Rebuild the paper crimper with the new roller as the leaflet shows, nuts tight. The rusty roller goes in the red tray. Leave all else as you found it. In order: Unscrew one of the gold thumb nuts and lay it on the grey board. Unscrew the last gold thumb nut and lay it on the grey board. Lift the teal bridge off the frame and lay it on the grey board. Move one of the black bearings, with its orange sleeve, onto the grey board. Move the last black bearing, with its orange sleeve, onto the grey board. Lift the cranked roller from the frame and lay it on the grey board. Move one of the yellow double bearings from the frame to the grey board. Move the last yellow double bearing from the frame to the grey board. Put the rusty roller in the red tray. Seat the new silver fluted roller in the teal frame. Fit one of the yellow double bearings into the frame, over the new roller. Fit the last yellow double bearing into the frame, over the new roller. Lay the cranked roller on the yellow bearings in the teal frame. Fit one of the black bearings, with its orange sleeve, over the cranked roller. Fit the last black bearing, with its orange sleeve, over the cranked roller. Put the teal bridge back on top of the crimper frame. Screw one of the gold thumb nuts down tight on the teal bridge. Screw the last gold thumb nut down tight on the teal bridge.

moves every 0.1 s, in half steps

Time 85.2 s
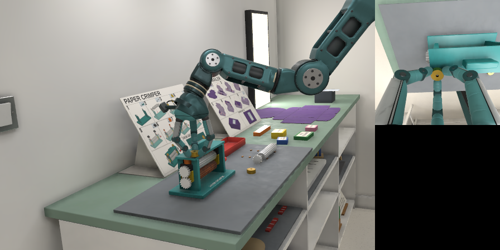C511 R505567512500600500582499557022t500480651i517510651m484509650e584522519

R498500500498386500500t500507498i490494496m507496497
R498500500498386500500t500508497i489494495m509495496
R498500500498384500500i488493494
R498500500498384500500
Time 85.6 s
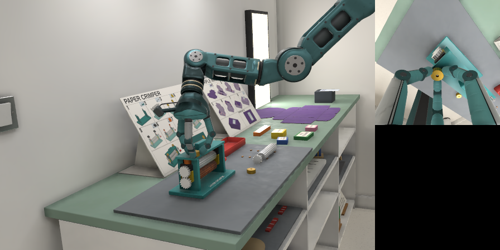C511 R504567513500600500526500596022t500480651i517510652m484509651e573512523

R500498498498408500500t500504498i494496497m505497498
R500498498498450498500t500501500i500500501m500500501
R500500498500508498500t500499500i501501500m499500500
R500500500500564500500t500499500i501501500m499501500
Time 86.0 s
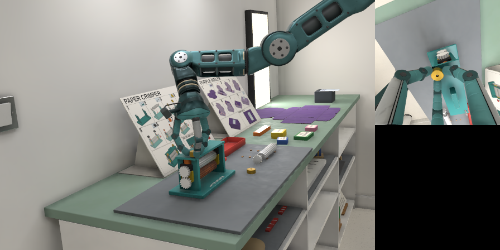C511 R504567513500600500480500598025t500479652i518510652m483510652e566504524

R502502500500600500500m500500499
R502500498500614500500
R500500498500616500500
R500500498500616500500
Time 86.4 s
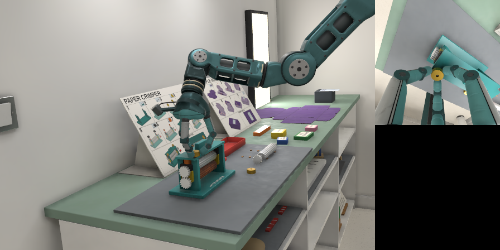C511 R504567513500600500553500585026t500478652i519511652m482510651e579518522

R500500500500614500500
R500500498500616500500
R500500498500590502500t500499500m498501501
R500500498502546502500t500503499i495497498m503498499
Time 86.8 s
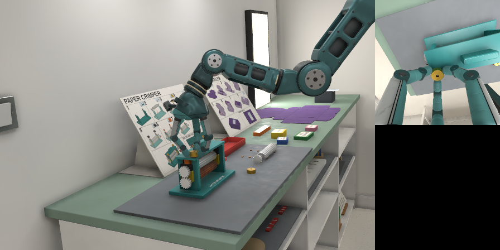C511 R504567512500600499597500525027t500478652i519511652m482511651e586524517

R500500500502486500500t500507497i490494495m509495496
R500500500500432498500t500510496i487492493m512493494
R500500500500398498500t500505498i492495496m506496497
R500500500500388500500t500505498m506496497
